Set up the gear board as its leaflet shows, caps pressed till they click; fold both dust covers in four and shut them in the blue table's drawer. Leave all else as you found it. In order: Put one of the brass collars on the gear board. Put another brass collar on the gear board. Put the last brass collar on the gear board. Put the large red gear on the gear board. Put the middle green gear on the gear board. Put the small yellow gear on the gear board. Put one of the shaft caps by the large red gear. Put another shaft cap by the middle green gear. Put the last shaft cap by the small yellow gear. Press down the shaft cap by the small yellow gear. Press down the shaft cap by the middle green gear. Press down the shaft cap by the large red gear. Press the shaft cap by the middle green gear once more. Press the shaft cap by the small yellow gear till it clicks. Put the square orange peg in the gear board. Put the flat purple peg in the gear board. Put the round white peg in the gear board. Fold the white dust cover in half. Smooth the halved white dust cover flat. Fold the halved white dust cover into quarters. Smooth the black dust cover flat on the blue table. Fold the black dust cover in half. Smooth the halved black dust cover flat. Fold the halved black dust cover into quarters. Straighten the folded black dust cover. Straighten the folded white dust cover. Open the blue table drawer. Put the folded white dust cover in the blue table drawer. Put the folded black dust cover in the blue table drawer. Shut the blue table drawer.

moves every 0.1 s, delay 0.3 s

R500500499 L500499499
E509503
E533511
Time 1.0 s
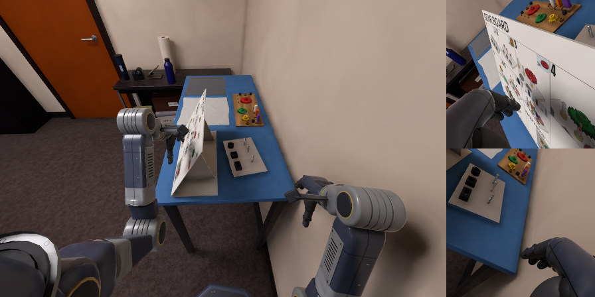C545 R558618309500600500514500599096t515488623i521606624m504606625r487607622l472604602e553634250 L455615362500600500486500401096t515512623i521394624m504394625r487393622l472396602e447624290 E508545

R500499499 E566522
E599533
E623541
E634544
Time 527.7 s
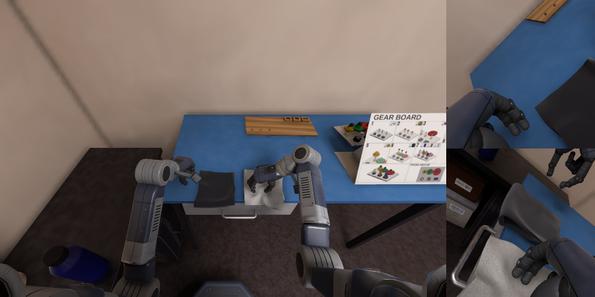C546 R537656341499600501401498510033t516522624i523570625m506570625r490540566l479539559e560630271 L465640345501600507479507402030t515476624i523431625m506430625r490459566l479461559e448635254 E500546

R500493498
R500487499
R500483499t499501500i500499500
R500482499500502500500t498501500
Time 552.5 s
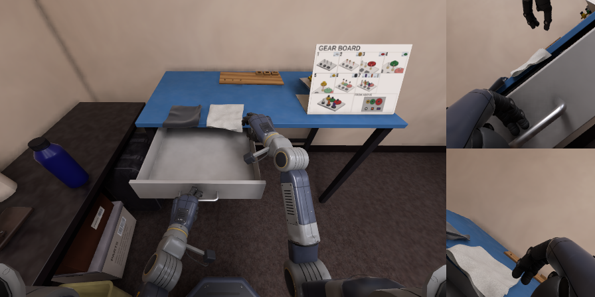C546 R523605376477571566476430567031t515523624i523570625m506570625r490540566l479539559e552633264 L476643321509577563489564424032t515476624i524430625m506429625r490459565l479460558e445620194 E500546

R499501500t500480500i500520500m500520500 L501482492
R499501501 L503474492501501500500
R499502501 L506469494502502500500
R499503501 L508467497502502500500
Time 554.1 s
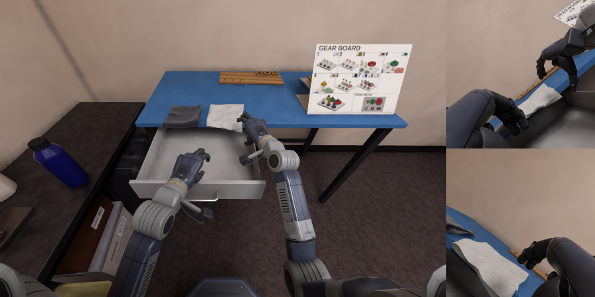C546 R520613381475570567476429566082t515498624i523595625m506595625r490540566l479539559e551633264 L483613341521574564476567430031t515476624i524430625m506429625r490460566l478460559e444635229 E500546

R497506503 L499499533502503500500
R498505503 L499499534502503500500
R497505503 L500501534501503499500
R498505503 L500502533501503499500
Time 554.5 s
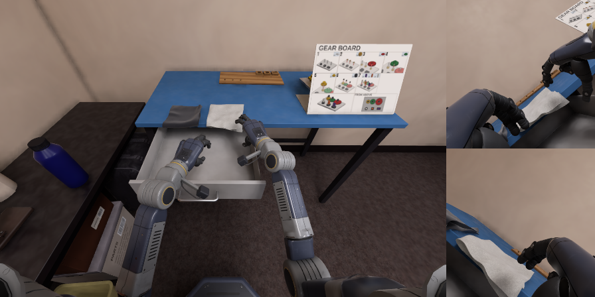C546 R518616383475571566475429566082t515498624i523595625m506595625r490540566l479539559e552632264 L483612356525572564473569433031t515476624i524430625m506429625r490460566l478460559e449636243 E500546

R498503502 L500504533501503500500
R499502501 L500507532501503500500
R499502501 L500508530501502500500
R499502501 L501508528501502500500
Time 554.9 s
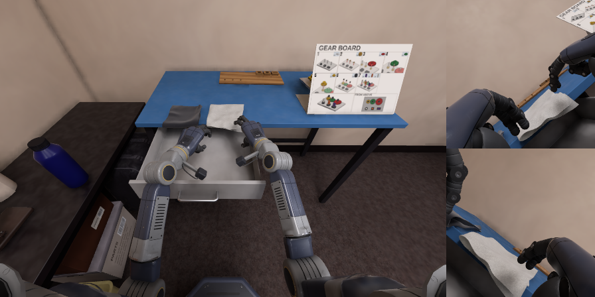C546 R517618385475570566475429566082t515498624i523595625m506595625r490540566l479539559e551632264 L483614372528572564470570435031t515476624i524430625m506429625r490460566l478460559e452634257 E500546

L501506520
L500503512
R500499499 L500501505
hold
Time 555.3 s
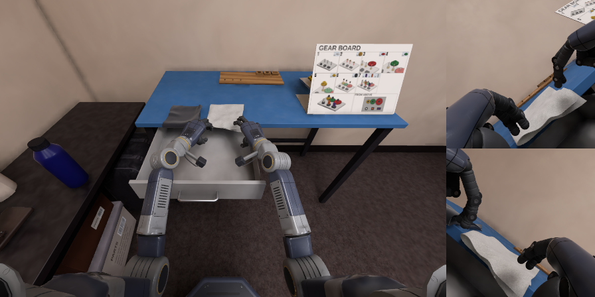C546 R517619385475571566475429566082t515498624i523595625m506595625r490540566l479539559e551632265 L483617384530571564468570436031t515476624i524430625m506429625r490460566l478460559e452631266 E500546

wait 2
R500500501 L501500500t500510500i500491500m501491500
R499501504 L502500503500501500500t500516500i500485500m501485500
R497503509 L503500508t500513500
R496505512 L503501511m500494500
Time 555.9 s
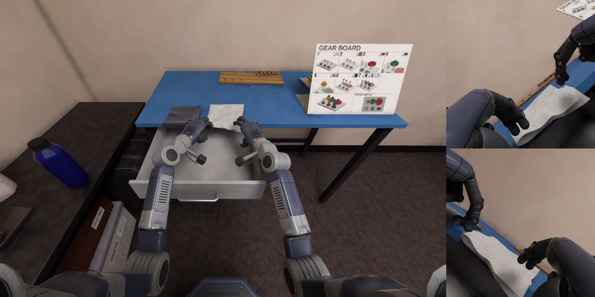C546 R517619385475570566475429566082t515498624i523595625m506595625r490540566l479539559e551632265 L483618386530571564469571436032t515477624i524429625m506429625r490460566l478460559e452631267 E500546

R496505514 L504501513
R496503515 L504501514
R496502516 L504500514
R495501516 L504500514
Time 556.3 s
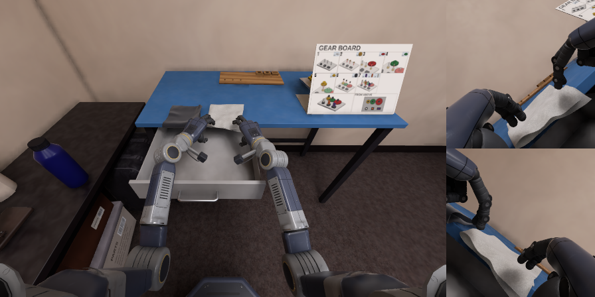C546 R515622391475570566475429566082t515498624i523595625m506595625r490540566l479539559e551631269 L484618390531571563468570437061t515491624i524415625m507415625r490460566l478460559e452629271 E500546

R495500516 L504500514
R496499516 L504500514
R496499516 L504500514
R496499516 L504500514
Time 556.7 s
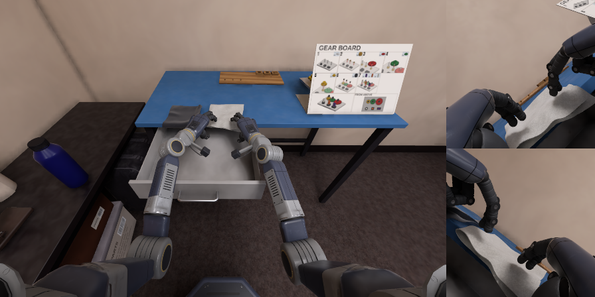C546 R514622397475571566475429566082t515498624i523595625m506595625r490540566l479539559e551627275 L486619396531571563468570437062t515492624i524415625m507415625r490460566l478460559e453626277 E500546

R496499515 L504499514
R497499514 L503499512
R498499510 L502499508
R499499506 L501499504
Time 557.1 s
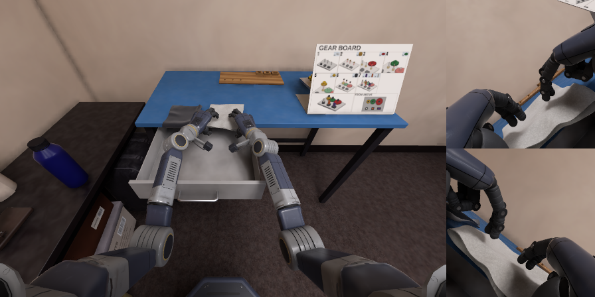C546 R512623405475571566475429566082t515498624i523595625m506595625r490540566l479539559e550623282 L488619403531571563468570437062t515492624i524415625m507415625r490460566l478460559e454623282 E500546

L500499501
hold
L500499499
R499499499
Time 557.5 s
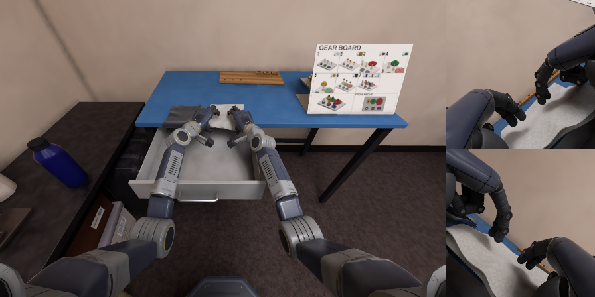C546 R511623409475571566475429566082t515498624i523595625m506595625r490540566l479539559e550621285 L489619407531571563468570437062t515492624i524415625m507415625r490460566l478460559e454621284 E500546

hold
hold
hold
R501497497t500505500i500495500m500495500 L500500499501500499500t500494500i500506500m500505500
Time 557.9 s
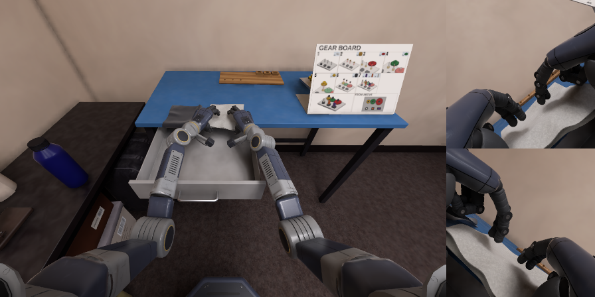C546 R511623409475570566475429566082t515498624i523595625m506595625r490540566l479539559e550621285 L489619407531571563468570437062t515492624i524415625m507415625r490460566l478460559e454621285 E500546

R501496495 L500501498
R501497495t500504500i500495500m500495500 L499500497t500494500i500505500m500505500
R500497496t500504500i500495500m500495500 L499498497t500496500i500505500m500505500
R501497497t500504500i500495500m500495500 L499498497t500496500i500505500m500505500
R501497497t500504500i500495500m500495500 L499498497t500496500i500505500m500505500
